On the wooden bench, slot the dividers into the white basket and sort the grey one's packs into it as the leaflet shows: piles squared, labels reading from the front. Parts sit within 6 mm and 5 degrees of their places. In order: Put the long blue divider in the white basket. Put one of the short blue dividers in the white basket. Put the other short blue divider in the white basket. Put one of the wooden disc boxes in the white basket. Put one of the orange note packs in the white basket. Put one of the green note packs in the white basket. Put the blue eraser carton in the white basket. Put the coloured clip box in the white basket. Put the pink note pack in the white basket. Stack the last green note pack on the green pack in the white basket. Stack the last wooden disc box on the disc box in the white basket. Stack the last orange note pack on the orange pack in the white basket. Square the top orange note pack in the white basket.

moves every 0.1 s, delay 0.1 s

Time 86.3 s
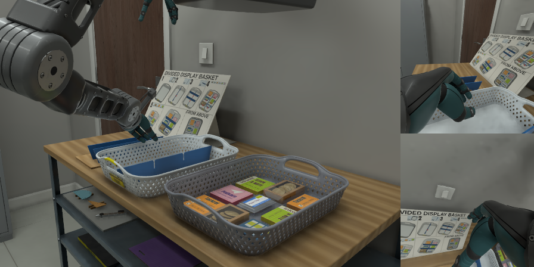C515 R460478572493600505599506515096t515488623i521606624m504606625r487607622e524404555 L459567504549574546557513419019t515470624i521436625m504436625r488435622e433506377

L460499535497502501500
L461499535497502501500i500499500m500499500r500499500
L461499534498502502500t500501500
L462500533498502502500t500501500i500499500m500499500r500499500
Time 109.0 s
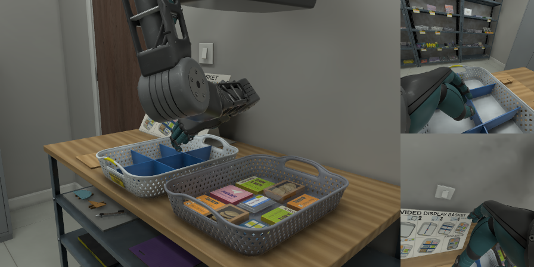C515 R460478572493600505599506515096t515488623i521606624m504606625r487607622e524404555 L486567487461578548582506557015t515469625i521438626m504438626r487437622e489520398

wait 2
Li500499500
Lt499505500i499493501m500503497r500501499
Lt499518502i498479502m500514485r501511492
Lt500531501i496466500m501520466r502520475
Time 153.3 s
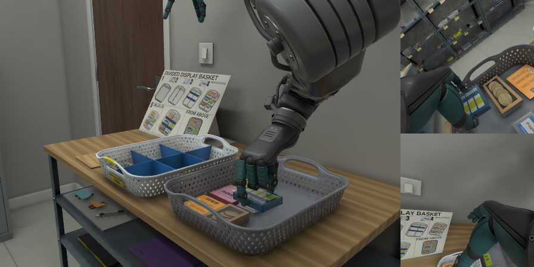C515 R485478544493600505599506515096t515488623i521606624m504606625r487607622e548404528 L527567403501600500582499558036t515488624i515419625m506455563r490458556e527495333

L487497522500520501500
L487500522500520501500
L487500522500519500500
L487500522500519500500
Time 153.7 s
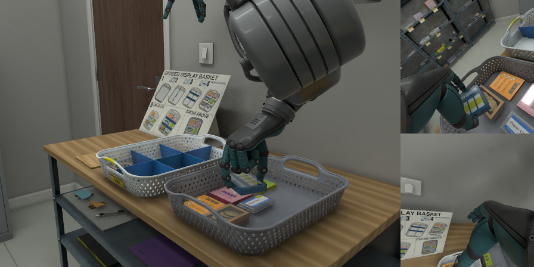C515 R485478544493600505599506515096t515488623i521606624m504606625r487607622e548404528 L521566412500600500595500532036t515488624i515419625m506455563r490458556e520501334

L487500522500520500500
L487500522500520499500e476512505
L487500522500519499500
L487500522500519500500
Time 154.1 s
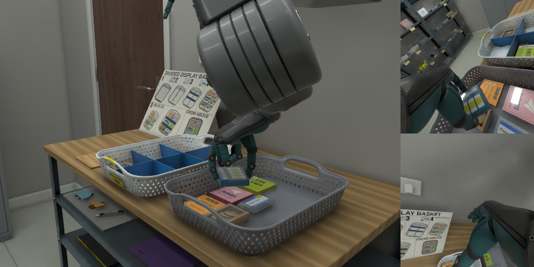C515 R485478544493600505599506515096t515488623i521606624m504606625r487607622e548404528 L516566421500600500600500504036t515488624i515419625m506455563r490458556e510506337

L488500522500520500500
L487500521501520500500
L487499521501519500500
L487499522500519500500
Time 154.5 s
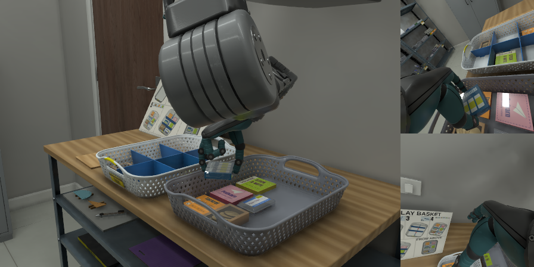C515 R485478544493600505599506515096t515488623i521606624m504606625r487607622e548404528 L511566429500600500598500478036t515488624i515419625m506455563r490458556e503508338

L487500523500520500500
L487500522500520499500e471506508
L487500521500519499500e470504509
L487499522500519500500
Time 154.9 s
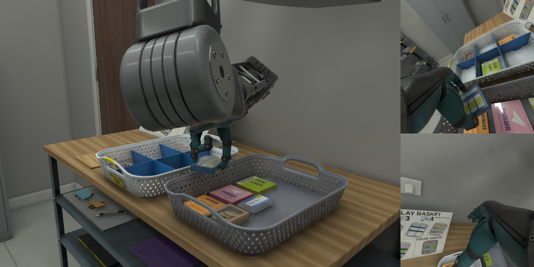C515 R485478544493600505599506515096t515488623i521606624m504606625r487607622e548404528 L504566440500600499585500448036t515488624i515419625m506455563r490458556e490511342

L487499522500519500500
L487500522500520500500
L487500522501520499500
L487499522501519499500
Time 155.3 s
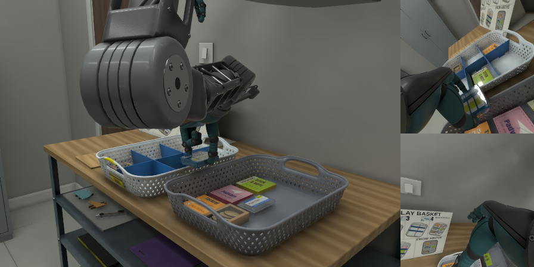C515 R485478544493600505599506515096t515488623i521606624m504606625r487607622e548404528 L500566448499600499570500428036t515488624i515419625m506455563r490458556e481512345

L487499521500519500500
L487500522500519500500
L487500522500519499500e468497517
L487499522500520499500
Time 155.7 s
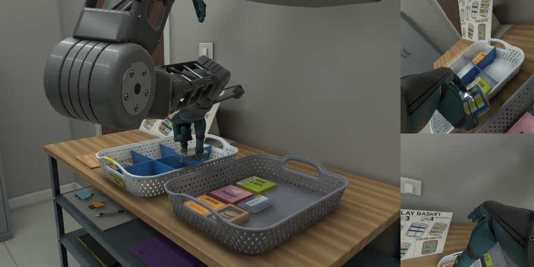C515 R485478544493600505599506515096t515488623i521606624m504606625r487607622e548404528 L493566458500600500544500410036t515488624i515419625m506455563r490458556e466512352

L486499522500520500500
L487500521500519500500
L487500521500519499500
L487499522500519499500
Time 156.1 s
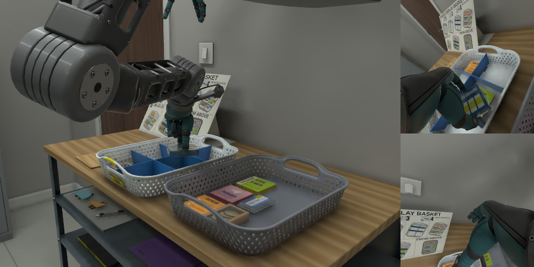C515 R485478544493600505599506515096t515488623i521606624m504606625r487607622e548404528 L488566467500600500516500401036t515488624i515419625m506455563r490458556e454509360

L486499522500519500500
L487500522500520500500
L487500522500520499500
L487500522500519499500
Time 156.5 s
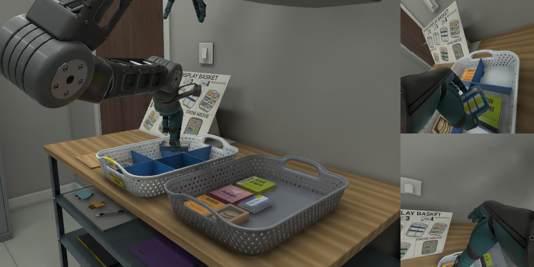C515 R485478544493600505599506515096t515488623i521606624m504606625r487607622e548404528 L483566476499600500490500400036t515488624i515419625m506455563r490458556e446506368

L487499521500519499500
L488499521500520499500
L487499522500520500500
L487500522500519500500
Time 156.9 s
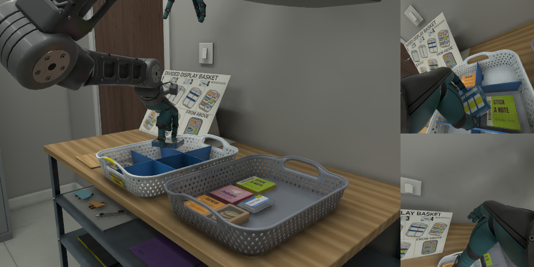C515 R485478544493600505599506515096t515488623i521606624m504606625r487607622e548404528 L477566485500600500462500407036t515488624i515419625m506455563r490458556e437501379

L488500522500519499500
L488501521500519499500
L489504520500519500500
L490508518500517500500
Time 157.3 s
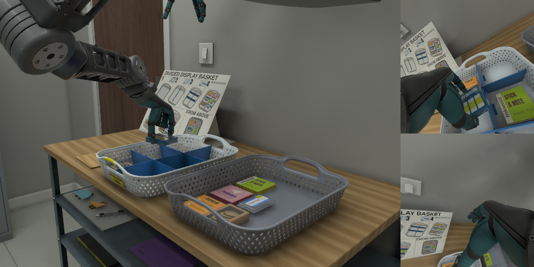C515 R485478544493600505599506515096t515488623i521606624m504606625r487607622e548404528 L471567494500600500438500422036t515488624i515419625m506455563r490458556e433497392

L493513513500512500500
L496515508500506500500
L498511503500503500500e503501508
Le499499503
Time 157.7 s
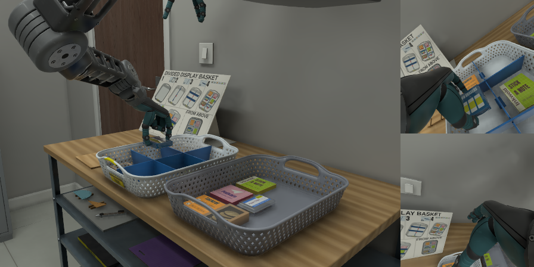C515 R485478544493600505599506515096t515488623i521606624m504606625r487607622e548404528 L468572500500600500424500435036t515488624i515419625m506455563r490458556e436497402

L499500500
hold
hold
hold
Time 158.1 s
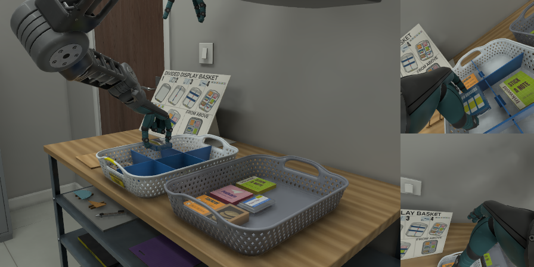C515 R485478544493600505599506515096t515488623i521606624m504606625r487607622e548404528 L468573500500600500424500435036t515488624i515419625m506455563r490458556e435497402

L500507500
L500516500
L501524500
L500527500
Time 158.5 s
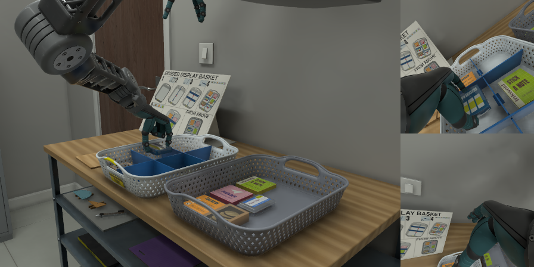C515 R485478544493600505599506515096t515488623i521606624m504606625r487607622e548404528 L468579500500600500424500435036t515488624i515419625m506455563r490458556e438499403

L500525499
L500520500
L500514501
L500510500t500489499i501511499r500499500
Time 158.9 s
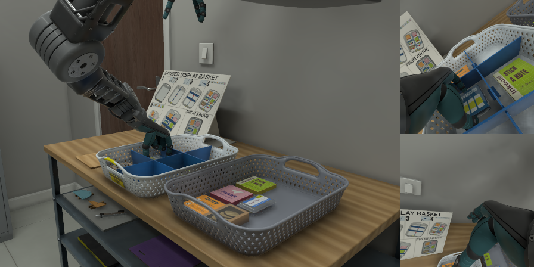C515 R485478544493600505599506515096t515488623i521606624m504606625r487607622e548404528 L468587500500600500424500435036t515488624i515419625m506455563r490458556e441502405

Lt500496500i500504500
Lt500501500i500499500r500501500
Lt500503500i500497500r500501500
Lt500504500i500496500
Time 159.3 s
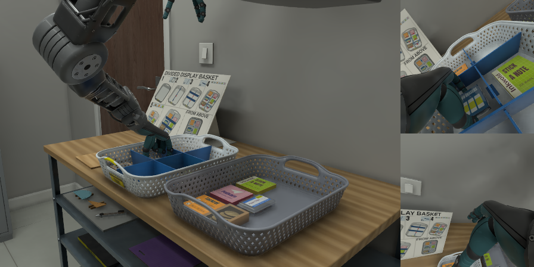C515 R485478544493600505599506515096t515488623i521606624m504606625r487607622e548404528 L468589500500600500424500435039t515490624i515417625m506455563r490458556e442502405

hold
hold
hold
Lm500500501
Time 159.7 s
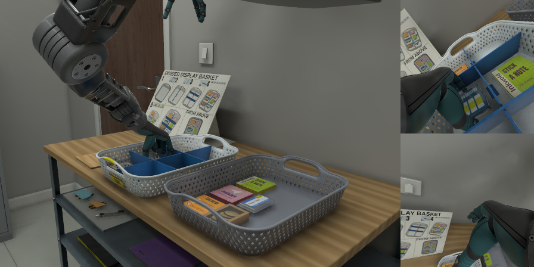C515 R485478544493600505599506515096t515488623i521606624m504606625r487607622e548404528 L468589500500600500424500435043t515493624i515414625m506455563r490458556e442502405

hold
Lr500500501
hold
hold
L500492500
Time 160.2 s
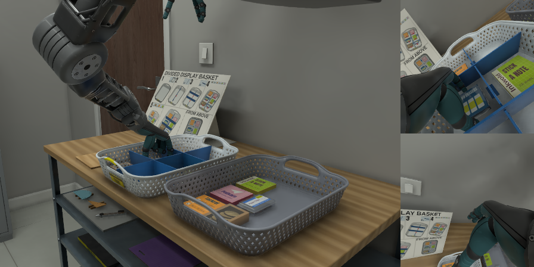C515 R485478544493600505599506515096t515488623i521606624m504606625r487607622e548404528 L468589500500600500424500435044t515493624i515414625m506455564r490458557e442502405

L500482500
L499470500m500501503r500501502
L501463498i500499500m500501505r500501505e483486491
L509463491m500501507r500501506
